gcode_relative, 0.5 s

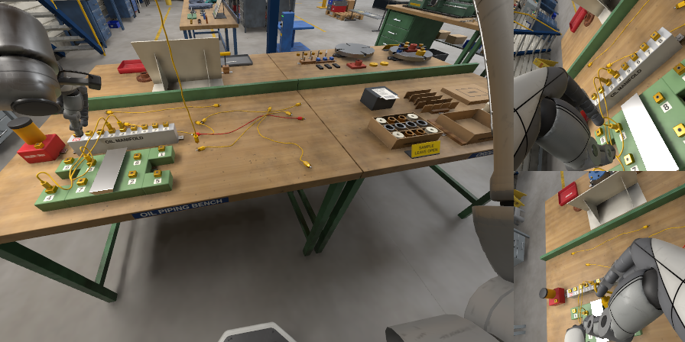R 693 114 593, -14 88 -46, 83 -15 -54, 16, tips 15 28 134, 16 73 135, 7 47 80, -11 43 71. L 627 357 250, -6 30 -95, -98 -18 1, 16, tips 15 -28 134, 16 -73 135, 7 -47 80, -11 -43 71. Base. Head -9 46. Camera 139 -8 537, 68 -11 -72, -15 -99 0

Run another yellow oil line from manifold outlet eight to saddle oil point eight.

T1 G91 G1 X-1.3 Y-0.9 Z0.7 A0.0 B0.0 C0.0 S15.6
T1 M100 (index) 1.1 0.2 1.1
T2 G91 G1 X-1.0 Y-0.7 Z0.8 A0.1 B-0.1 C0.0 S15.7
